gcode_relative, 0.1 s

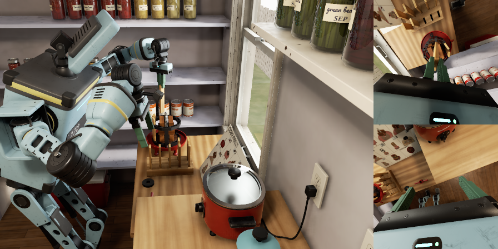R 443 -234 490, 26 0 -97, 0 -100 0, 110. L 391 425 415, 0 -3 -100, -91 41 -2, 9. Base. Camera 638 -1146 1004, -6 89 -46, 100 8 1

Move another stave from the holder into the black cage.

T2 G91 G1 X-8.9 Y22.1 Z0.5 A-0.2 B0.1 C-2.6 S0.0
